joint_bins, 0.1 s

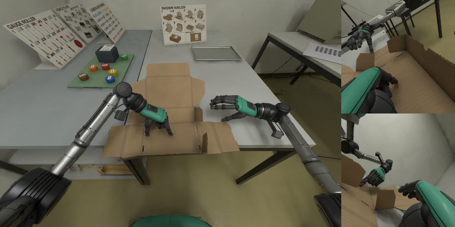R joints 36 35 -10 69 126 -84 -97, 550 -209 778, 20 77 -60, 3 61 79, 96, tips 12 -11 123, 21 106 124, 4 106 126, -13 107 122, -28 103 103. L joints 46 21 -31 93 74 -93 -48, 477 44 740, -18 -6 -98, 1 100 -6, 58, tips 16 4 125, 15 -95 127, 6 -43 75, -10 -40 66, -21 -39 60. Torso joints 152. Base. Head 0 34. Camera 194 0 1187, 66 0 -75, 0 -100 0

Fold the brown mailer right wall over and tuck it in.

125 128 130 131 128 129 127 255 129 128 127 128 128 128 128 128 128 128 128 128 128 128 128 128 128 128 128 128 128 128 151 128 128 128 128 128 128 128 128 128 128 128 128 128 128 128 128 128 128 128 128 128
